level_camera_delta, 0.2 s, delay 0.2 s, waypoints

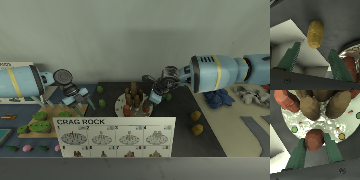R 69 435 325, -33 94 12, 32 0 95, 35. L -255 458 280, 38 87 -32, 63 1 78, 56. Base. Head 0 46. Camera 567, 0 72 70, 100 0 0

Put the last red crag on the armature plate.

R493506509500501500465 L500500500 B500500500 E501499
